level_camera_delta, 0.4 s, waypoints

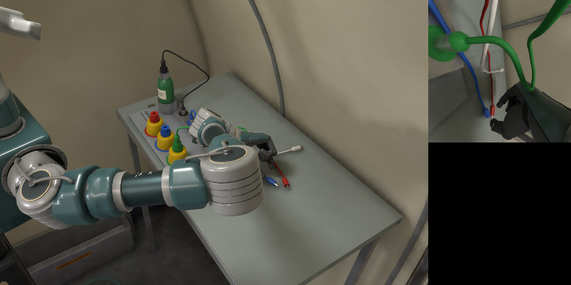R 144 748 715, 51 73 -45, 67 -1 74, 13, tips 15 27 124, 15 67 125, 6 44 74, -10 40 66, -21 39 60. Base. Camera 794, 0 67 74, 100 0 0

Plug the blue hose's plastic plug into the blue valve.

R511532493506491506501t500500500i500500500m500500500r500500499l499500499 B500500500
